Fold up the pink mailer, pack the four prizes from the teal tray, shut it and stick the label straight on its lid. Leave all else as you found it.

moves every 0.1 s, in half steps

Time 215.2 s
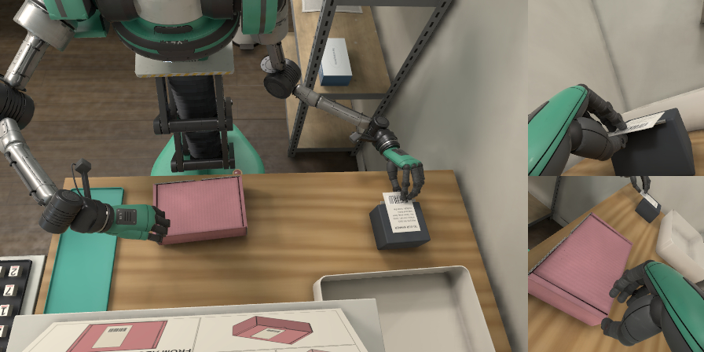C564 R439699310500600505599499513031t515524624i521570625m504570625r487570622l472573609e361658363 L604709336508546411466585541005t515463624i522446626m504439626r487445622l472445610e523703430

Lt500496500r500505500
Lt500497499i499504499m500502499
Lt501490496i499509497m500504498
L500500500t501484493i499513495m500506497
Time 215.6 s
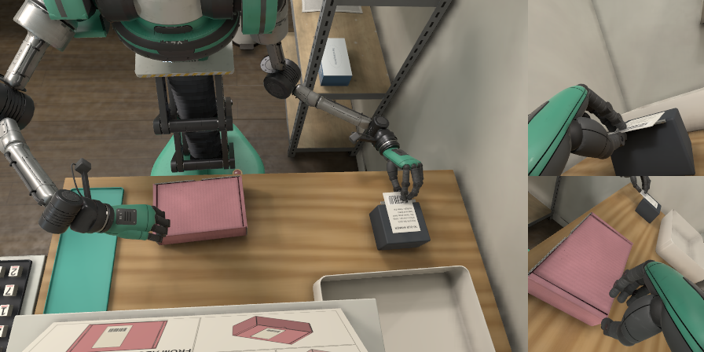C564 R439699310500600505599499513031t515524624i521570625m504570625r487570622l472573609e361658363 L604709336508545411466585540001t516459623i521446626m504440625r487449622l473447610e522703430

Lt502482492i499514494m500507497
Lt502485493i498515494
Lt502485494
Lt502486494m501507497
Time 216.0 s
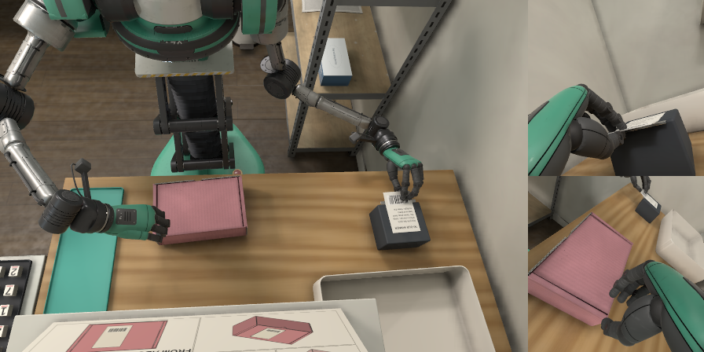C564 R439699310500600505599499513031t515524624i521570625m504570625r487570622l472573609e361658363 L604709336508545411466585540000t515458623i521447626m504440625r487449622l473447610e522703430

hold
hold
L499490516507500501500
L499476529514500502500
L499458536517500503500
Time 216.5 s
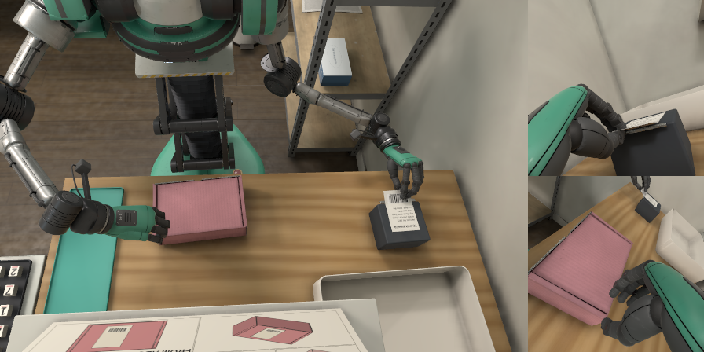C564 R439699310500600505599499513031t515524624i521570625m504570625r487570622l472573609e361658363 L604707338507550414465583544000t514457622i521448626m505442624r487449622l473447610e523703434

L500442529519500502500
L502428508521500501500t503489496m499503499r500501500l500501500
L501420493521500501500t503493498i499511495m499502500
L495418485521500503500t503491497i499512495
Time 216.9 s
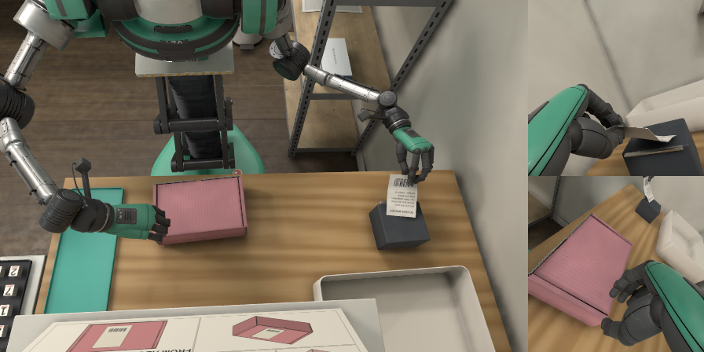C564 R439698310500600505599499513031t515524624i521570625m504570625r487570622l472573609e361658363 L604693342507562422464575556000t514457622i521449626m504443624r487450622l473448610e532699447

L482420482523500502500t503492498i499510496
L447440477521498503500t503492497
L414464473520496506500t504491496i499511495e492508493
L395482471520494504500e471520481
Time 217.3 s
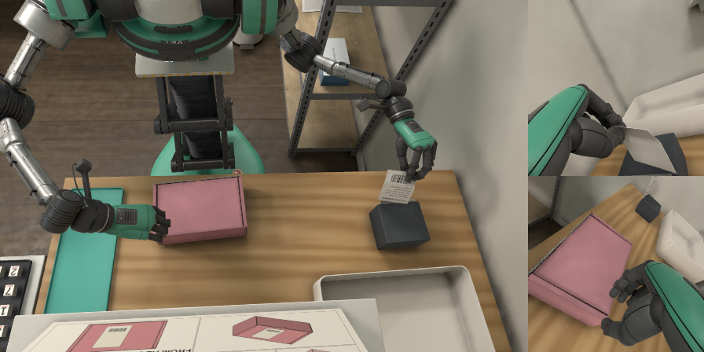C564 R439699310500600505599499513031t515524624i521570625m504570625r487570622l472573609e361658363 L593681337506574433462563567000t514457623i521449625m504443624r487450622l473448610e538695449

L392490470517494503500t504489496i499512495e467522474
L392492470517496503500t504486495i499512495e467520469
L393496472518496505500i499513495m501503499
L392494470518496505500t504486495i499514494
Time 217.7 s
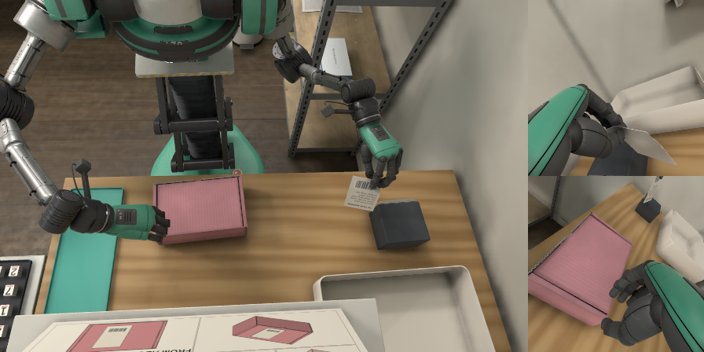C564 R439698310500600505599499513031t515524624i521570625m504570625r487570622l472573609e361658363 L569680331507583444458553573000t514457623i521449626m504443624r487450622l473448610e531700442

L390494471517496503500m500504499r500501500l500501500
L391492472514496502500
L390494475512496503500t505486494m500504498r500501499
L389496478508496503500
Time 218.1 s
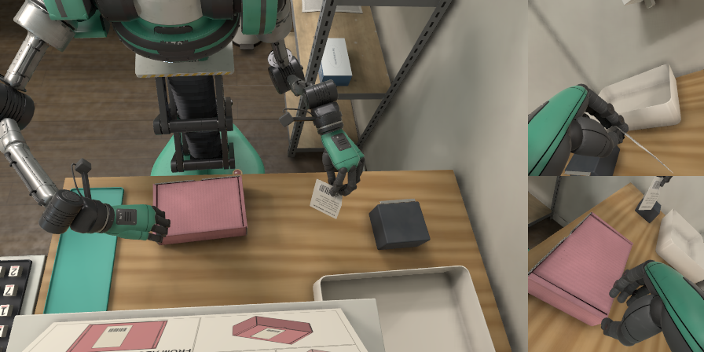C564 R439699310500600505599499513031t515524624i521570625m504570625r487570622l472573609e361658363 L545679326507588454454544577000t514456623i523451625m504444625r487452621l473449610e525702432

L388498480505496502500e482504467
L388498485501496502500e491502478
L390500489496496500500e494500483
L388504494491496500500e490502489
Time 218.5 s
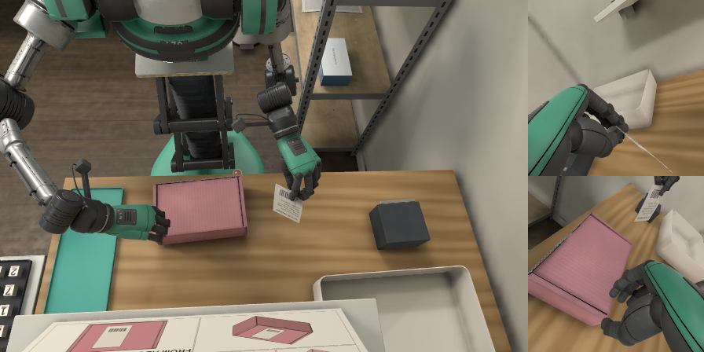C564 R439699310500600505599499513031t515524624i521570625m504570625r487570622l472573609e361658363 L521679323508588454451544575000t514456623i523451625m504444624r487452621l473449610e521703426

L386504497489498501500t506486494i496513494r500501500e493500486
L386504497489498501500e488500479
L386504497488496499500e485498469
L386504497488496499500t510486494i500513494m500505498e483496459
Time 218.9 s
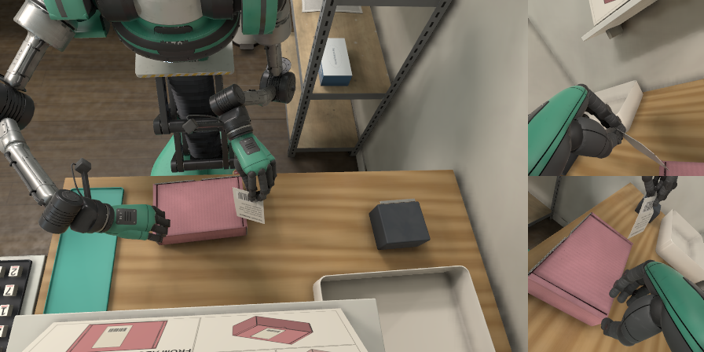C564 R439698310500600505599499513031t515524624i521570625m504570625r487570622l472573609e361658363 L496679322510584447449550570000t511456622i518450625m504443624r487452621l473449610e518703422

L386504497489496501500e485492445
L386504497487498502500e482486435
L393508498488498499500t512484494i502512495r501500500e467490449
L421518507493498499500e464498482
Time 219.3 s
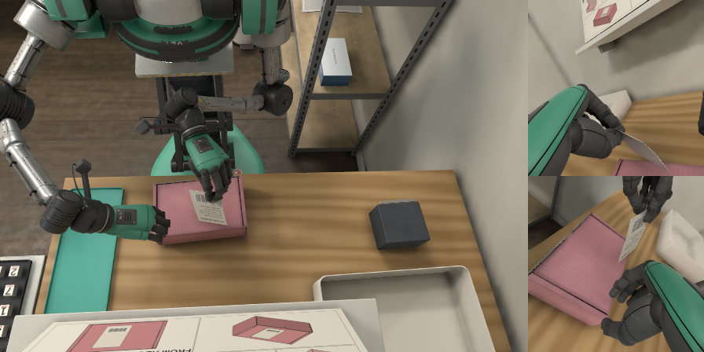C564 R439699310500600505599499513031t515524624i521570625m504570625r487570622l472573609e361658363 L472681322512579440447557563000t511457622i517451625m504443625r487452621l473449610e513701410

L452528516496500500500e479504508
L477532527498500501500e500508522
L491532531t511490497i502509497m500503499
L496530533t511489496i502510496
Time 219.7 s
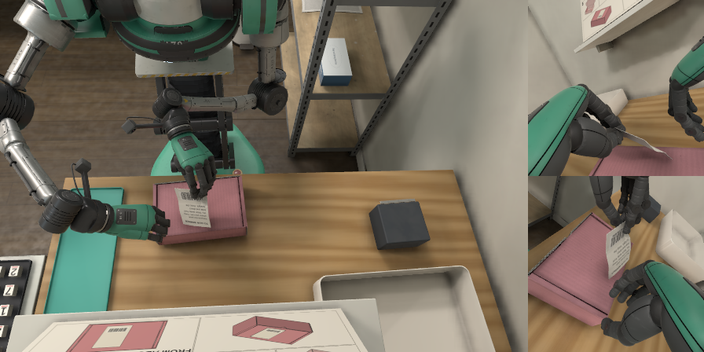C564 R439698310500600505599499513031t515524624i521570625m504570625r487570622l472573609e361658363 L465687327513577438446558561000t512457623i519450625m504443625r488452621l473449610e511702413

L496528533t510490497
L496530533
L499530529
L500518518
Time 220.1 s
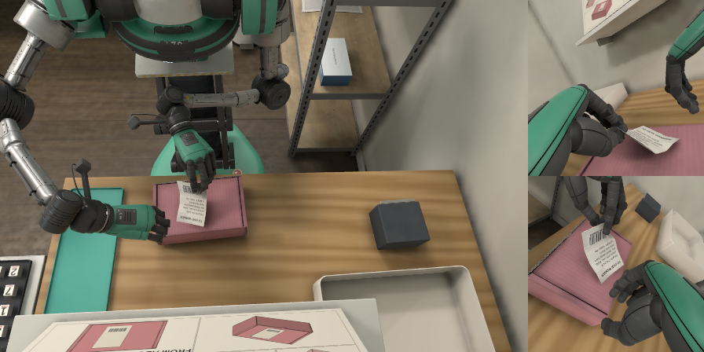C564 R439699310500600505599499513031t515524624i521570625m504570625r487570622l472573609e361658363 L465693334512578438446558562000t514456623i522450625m503443625r488452621l473449610e514703419

L498506505
hold
hold
L497490490500490504500
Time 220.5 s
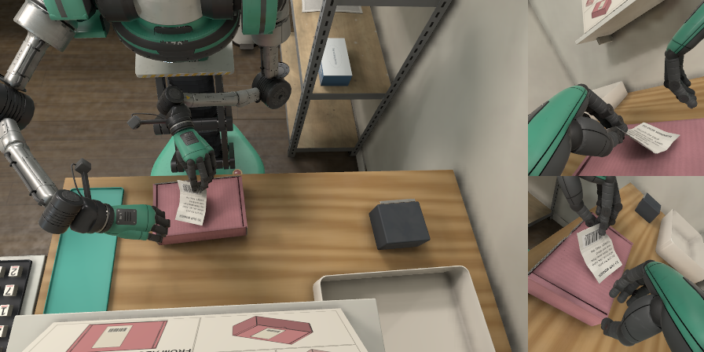C564 R439699310500600505599499513031t515524624i521570625m504570625r487570622l472573609e361658363 L464694335512578438446558562000t514456623i522450625m503443625r488452621l473449610e514703420

L497482479500480509500
L495480476498474510500
L493480477498474510500
L493480477498474510500e450488464
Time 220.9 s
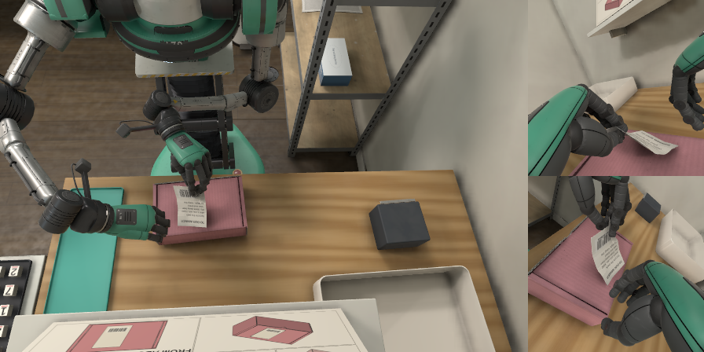C564 R439699310500600505599499513031t515524624i521570625m504570625r487570622l472573609e361658363 L463690330517578440433554551000t514456623i522450625m503443625r488452621l473449610e503703415

L493484481498474510500e459484457
L491494491498474510500e471484458
L490506503500476509500m501504498r499499501e479486466
L491514513501484506500e497492479
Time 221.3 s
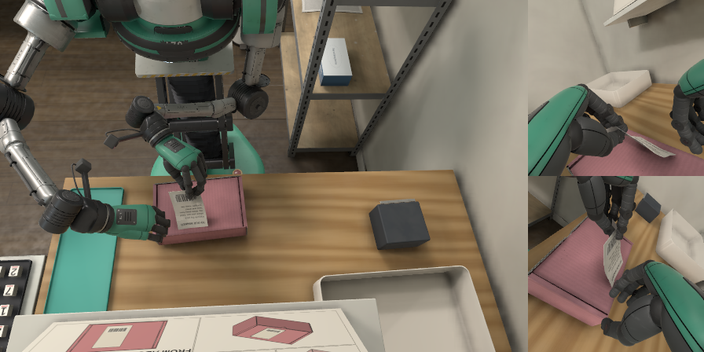C564 R439699310500600505599499513031t515524624i521570625m504570625r487570622l472573609e361658363 L462689328523579443421549536000t514456623i522450625m504443625r488452621l473449610e496699407

L494518520500492504500e505500497
L498522523t508490496
L497522521
L499512512
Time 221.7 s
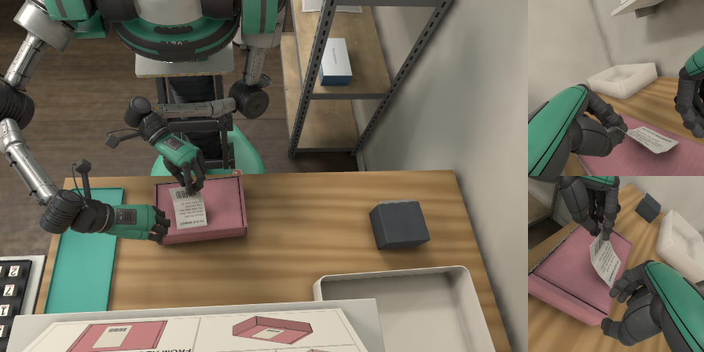C564 R439699310500600505599499513031t515524624i521570625m504570625r487570622l472573609e361658363 L461694332523579444418547533000t514456623i522450625m504443625r487452622l473449610e497700408

L500504504
hold
hold
L502506504497500504500
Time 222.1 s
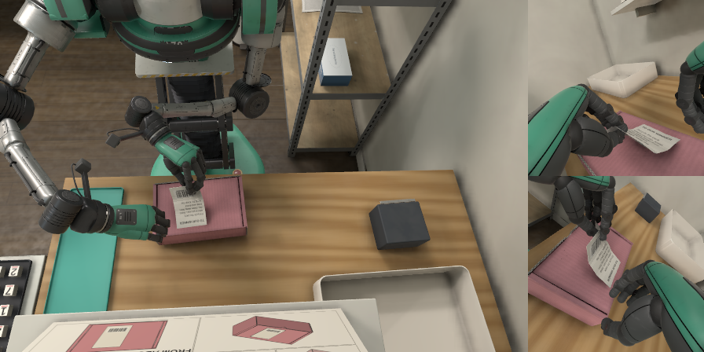C564 R439699310500600505599499513031t515524624i521570625m504570625r487570622l472573609e361658363 L461694333523579444418547533000t514456623i522450625m504443625r487452622l473449610e497700408

L505514506493500508500
L503522512492500506500e508512534
L501528515490500503500e499512545
L498530514488500499500e497512548
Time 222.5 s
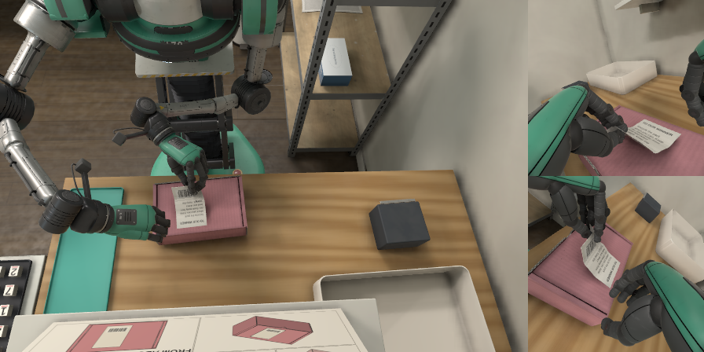C564 R439699310500600505599499513031t515524624i521570625m504570625r487570622l472573609e361658363 L461699335520577439417546531000t514456623i522450625m504443625r487452622l473449610e498702415

L499530512490500498500e495510545
L499520507495500498500e498506528
Le500502509
hold
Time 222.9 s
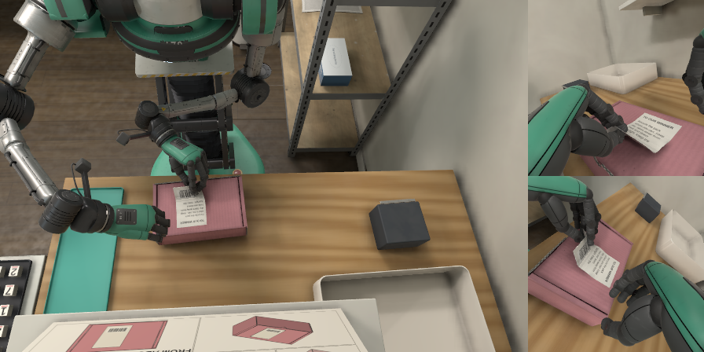C564 R439699310500600505599499513031t515524624i521570625m504570625r487570622l472573609e361658363 L461703336521574436417548528000t514456623i522450625m504443625r487452622l473449610e498704421

Li498511496r500501499
R504500503
R525506510
R551514518
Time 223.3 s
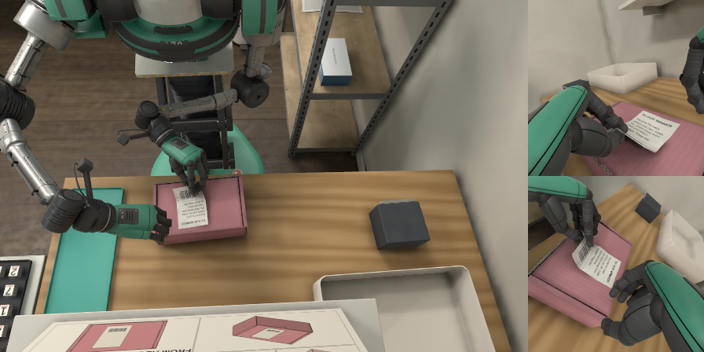C564 R441699311500600505599499513031t515524624i521570625m504570625r487570622l472573609e362658363 L461703336521574436417548528000t514457623i522451625m504444625r487453621l473449610e497704421

R562518523500502500500
R563518525
R563516525
R560516522
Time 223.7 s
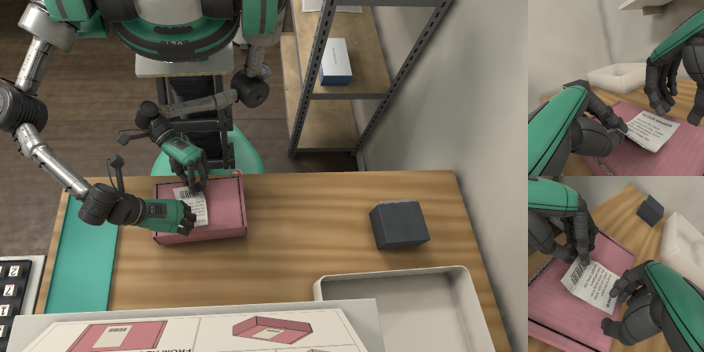C564 R455703316500600505599499512031t515524624i521570625m504570625r487570622l472573609e368661361 L461703336521574436417548528000t514457623i522451625m504444624r487453621l473449610e497704421

R546522518
R532526511
R516526506
R504520503
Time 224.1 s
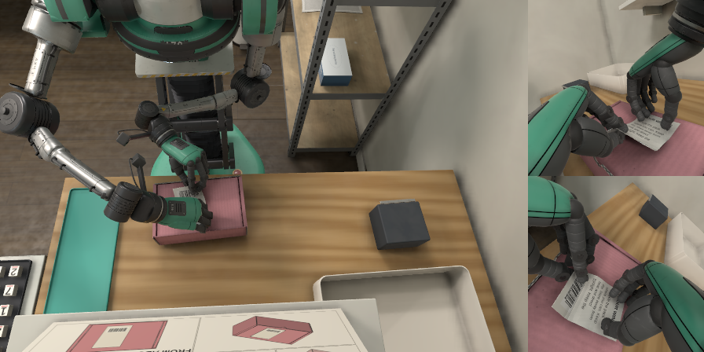C564 R462708319500600505599499512030t515524624i521570625m504569624r487570622l472573609e373664361 L461703336521574436417548528000t514457623i522451625m504444624r487453621l473449610e497704421

R498514501500502500500
Rm500502501
R497514499
hold
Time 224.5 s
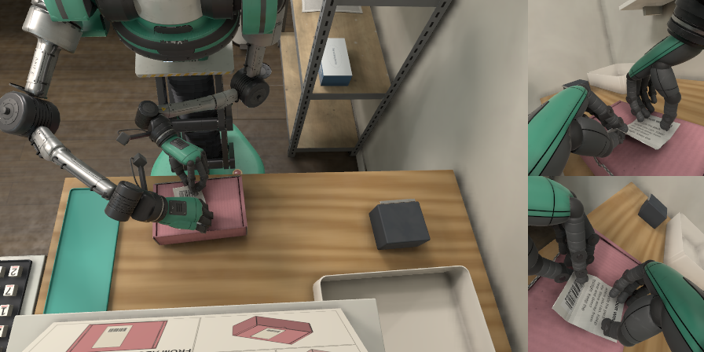C564 R463708319500600505599499511030t515524624i521570625m504569624r487570622l472573609e373664361 L461703336521574436417548528000t514457623i522451625m504444624r487453621l473449610e497704421

Lt506492497i498508496m500501499
Rm499503502 L502498499t502497499i499503499m500501500
L504498498503500501500t500501500i500499500m500499500l500499500
L504498498t500501500i500498501m500499500r500499500l500498500
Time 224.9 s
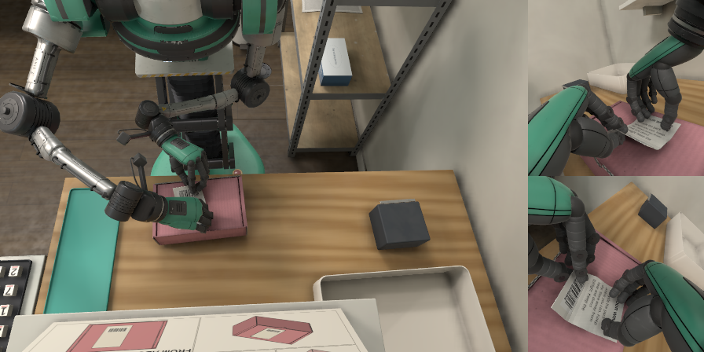C564 R463708319500600504599499512030t515524624i521570625m504569625r487570622l472573609e373664361 L461703336521574436417548529000t514459624i522451625m504444625r487452621l473449609e498704421

Rm500504502 L506498499503500501500t501501500i500497501m500498500r500497500l500497500
L507498501504500500500t501501500i500496501m500497500r500497500l500497500
L507498501t501505500i500491501m500494500r500492500l500494500
Rt501500501m499505502 L505496506504502500500t500512499i500488499m500489500r500487500l500489500
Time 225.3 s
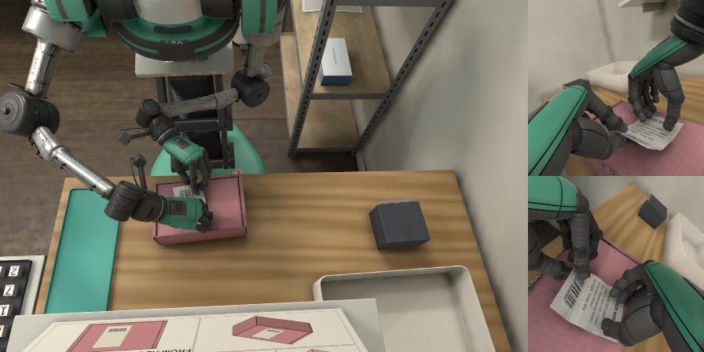C564 R462708319501600504599499512030t515524624i521570625m504569625r487570622l472573609e373664361 L462702337520576438417547530003t515463624i522449626m504440625r487448621l473445609e498704421

L504496513506506499500t500520500i500483500m500485501r500484500l500486500
L503496516507506501500t500525499i500477498m500482500r501482501l500481500
L503496516505506502500t500520500i499477499m500482500r501481501l499482501
Rm500505502 L502496514505506502500t500510500i499484500m500489500l500484500
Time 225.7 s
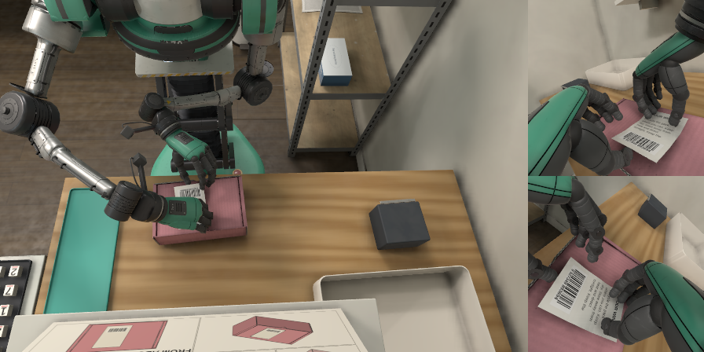C564 R462708319500600504599499511030t515524625i521570625m504570625r487570622l472573609e373664361 L463701340517578440418545535050t515487624i522425625m504420625r488427622l472424610e500704424

Rt501499500 L504494513507508501500t500502501m500496500r500490500l500491499
L512484507509516500500m500501500
L521474501511524499500m500502500
L535474490514532498500l500499500
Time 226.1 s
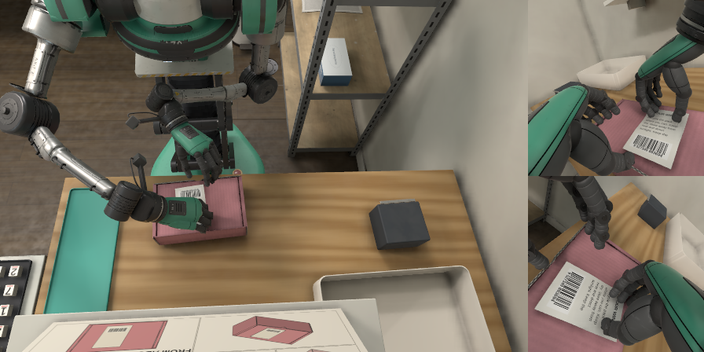C564 R462708319501600504599499511030t515524625i521570625m504569625r487570622l472573609e373664361 L465698343510582444423542548058t515489624i521417626m504416625r488417622l472415609e505705426

L550482480518536496500
L562488472520538495500e579490498
Rt501499500 L565490469520540495500
L567490468520540495500
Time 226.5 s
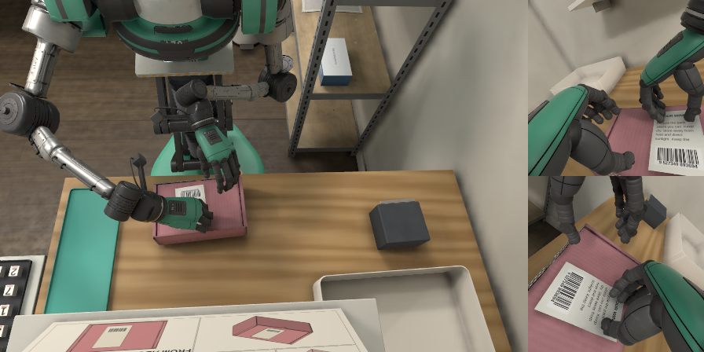C564 R462708319501600504599499511031t515524624i521570625m504569625r487570622l472573609e373664361 L477695338499589455442536573057t515489625i521417626m504417625r488417622l472414609e521703426

Rm500506502 L563492470520536495500
L538496482512524497500
L513498494
Rt500499500
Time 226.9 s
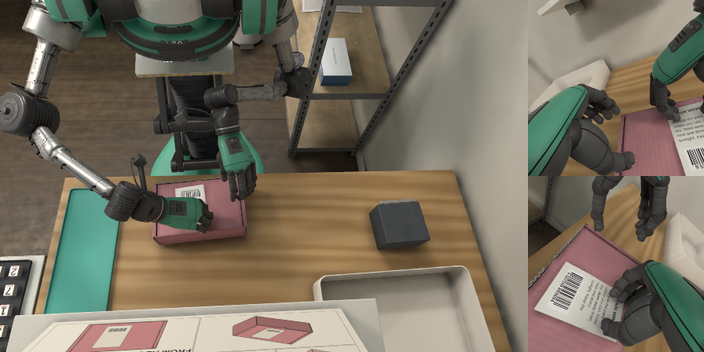C564 R463708319501600504599499511031t515524624i521570625m504569625r487570622l472573609e373664361 L485694334494593464458530585057t515489625i521417626m504417625r488417622l472414609e530700425

hold
Rm500506503
L501502497
L501504497
Rt500499501m500507503 L500504496
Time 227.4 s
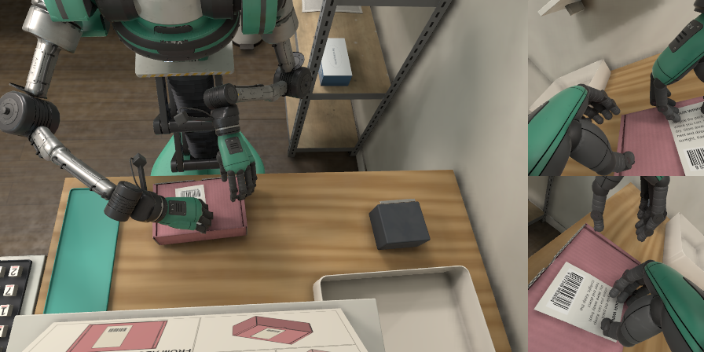C564 R463708319501600504599498511031t515523624i521570625m504569625r487570622l472573609e373664361 L485695334494593464457530585057t515489625i521417626m504417625r488417622l472414609e530700425

hold
hold
hold
hold
R494516516e488500503 L541496478513510496500t500506500i500494500m500494500r500494500l501497500e527486478
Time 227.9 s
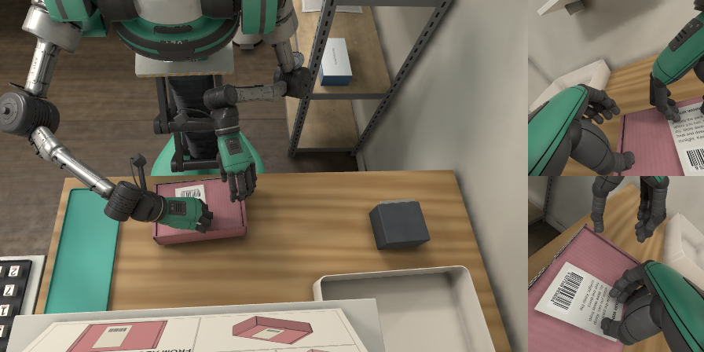C564 R462708319501600504599499511030t515524625i521570625m504569625r487570622l472573609e373664361 L485695334494593464457530585057t515489625i521417626m504417625r488417622l472414609e530700425

R493516532m499507502 L581490456527522491500t500508500i500492500m500492500r500492500l501495499
R492516539 L597486449531528492500
R490516540m500505502 L596486450531528492500m500497500l499496499
R491518542 L594484450531526492500l499498500
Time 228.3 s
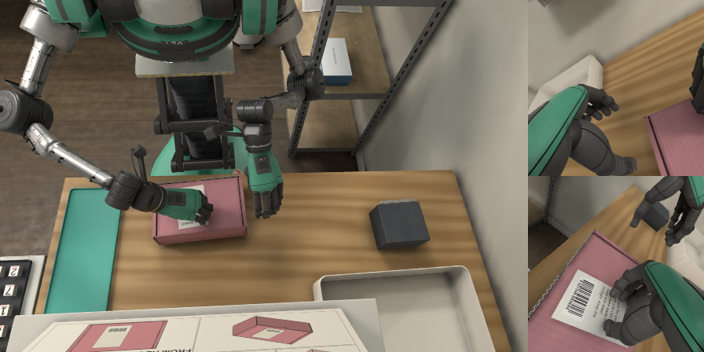C564 R462708325501600504599499511033t511524624i521570625m503574626r487570622l472573609e368664363 L504693325497599486475513596072t515496625i521410626m504409625r488409622l473409608e540693416

R490518543t505498500m501502501 L585484455530524492500l499498500
R490518543t505499500m501501501 L553490472518516496500
R489518541t504499500m501501502 L518498491505506497500
R490516543m501500502
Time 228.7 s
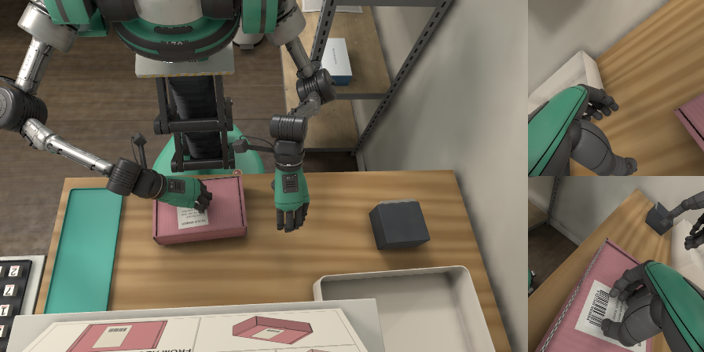C564 R460708333502600504599498511033t515523624i521570625m503573625r487570622l472573609e363665366 L516691319500600501487499599073t515497625i521409626m504409625r488409622l472409608e545687408

R490516540t501504499i500498499m501500500
R492516526t500510498i500495499m501498499
R494516512t500514497i500494499m501498499
Rt502513497i500495499m500497499
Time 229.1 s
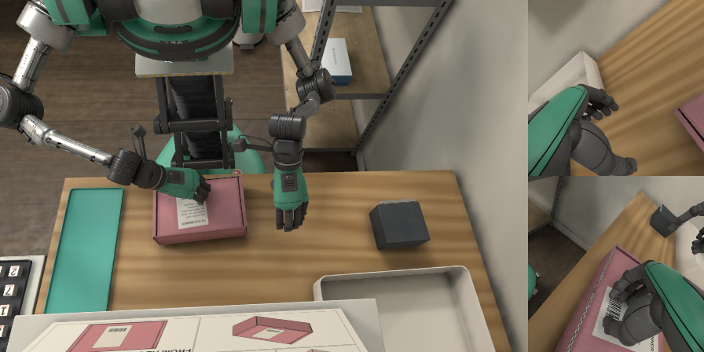C564 R459709338501600504599498511023t515529623i521565624m504570624r487570622l472573609e361666367 L516691319500600500487500599073t515497625i521409626m504409625r488409622l473409609e545688408

Rt501508498m500498500
Rt500499500i500501500
Rt499487503i500508502m500501502
R495510503i500509502r500501500 L498498501
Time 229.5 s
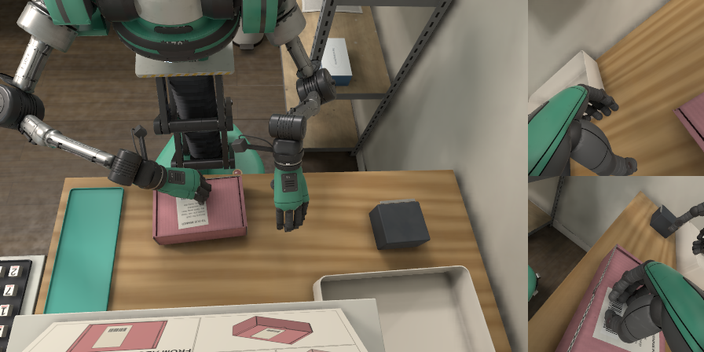C564 R460709338502600504599498511017t516534622i521564624m504569623r487570622l472573609e361666367 L516691319500600500487500599073t515497625i521409626m504409625r488409622l473409609e545688408

Rt499488503i500510502m500501503 L498498501
Rt499490502m500502503 L498498501
Rt499490502i500505501
Rt499490502m501503503
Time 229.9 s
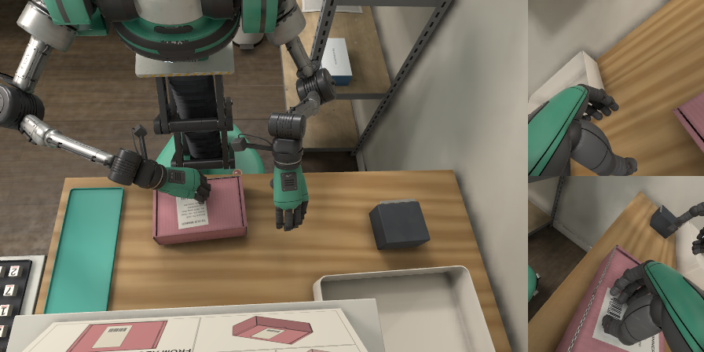C564 R460708338502600504599498511029t515527624i521574626m504568625r487571622l472573609e361666367 L516691319500600500487500599073t515497625i521409626m504409625r488409622l473409609e545688408

Rt499490502i500498500m501504503
R494500501i500496499m501505502
R492476502t499492501
R475454499501506502500t500494500i500503500m500510501r500505500l500505500
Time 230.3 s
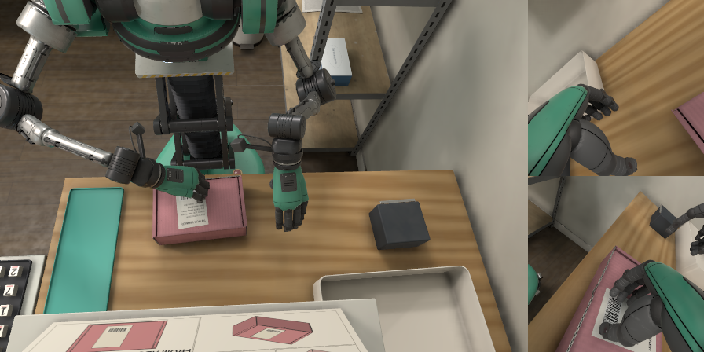C564 R459705338501600505599499511039t514518625i521571625m505572627r487571622l472573609e361665367 L516691319500600500487500599073t515497625i521409626m504409625r488409622l473409609e545688408

R443448492498518501500t500494499i500510500m500511499r500510500l500509500
R414458488498528501500t501490499i500515500m499513498r500514500l500515500e424462536
R400466486498532501500t501488499i500516499m500513498r500516500l500515499
R395470484496534502500i500511500l500510498
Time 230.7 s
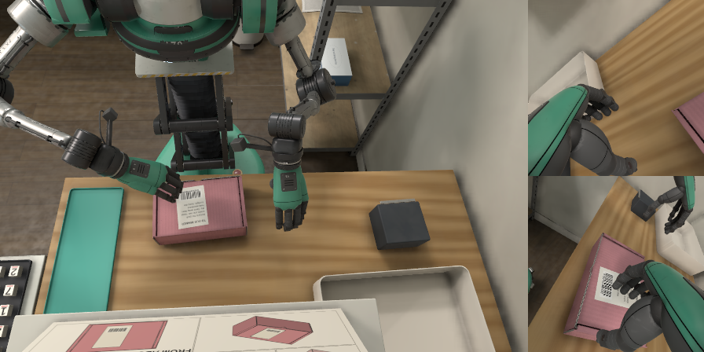C564 R440696335501600503599499490067t515506624i521588625m504588625r487588622l472590609e346658374 L516691319500600500487500599073t515497625i521409626m504409625r488409622l473409609e545688408

R396472483496536502500i500505500m500505500
R397472485498536501500t500498500
R396470486498534501500l500499500
R419478488498526501500l501498501
